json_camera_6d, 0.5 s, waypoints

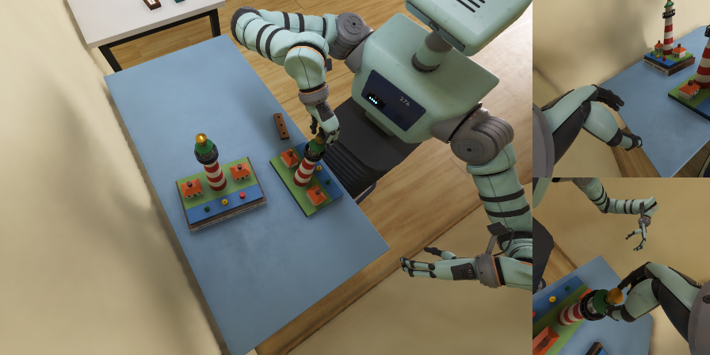R 139 -102 612, -5 39 92, 60 75 -29, 20, tips 13 16 104, 13 62 105, 5 36 62. L 371 193 588, -22 -2 98, 92 -35 20, 59, tips 12 -4 104, 18 -76 105, 4 -75 105. Base. Camera 819, 5 -39 -92
{"right": {"position": [0.139, -0.102, 0.612], "rotation": [0.802, -0.534, 0.269, 0.595, 0.751, -0.285], "gripper": 0.020, "thumb": [0.013, 0.016, 0.104], "index": [0.013, 0.062, 0.105], "middle": [0.005, 0.036, 0.062]}, "left": {"position": [0.371, 0.193, 0.588], "rotation": [-0.337, -0.937, -0.091, 0.917, -0.349, 0.196], "gripper": 0.059, "thumb": [0.012, -0.004, 0.104], "index": [0.018, -0.076, 0.105], "middle": [0.004, -0.075, 0.105]}, "base": [0.000, 0.000, 0.000]}

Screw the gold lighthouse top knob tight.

{"right": {"position": [0.139, -0.102, 0.612], "rotation": [0.590, -0.732, 0.342, 0.806, 0.558, -0.196], "gripper": 0.000, "thumb": [0.013, 0.027, 0.103], "index": [0.014, 0.050, 0.103], "middle": [0.005, 0.036, 0.061]}, "left": {"position": [0.371, 0.193, 0.588], "rotation": [-0.335, -0.937, -0.097, 0.917, -0.348, 0.195], "gripper": 0.060, "thumb": [0.012, -0.003, 0.104], "index": [0.018, -0.075, 0.105], "middle": [0.004, -0.075, 0.105]}, "base": [0.000, 0.000, 0.001]}
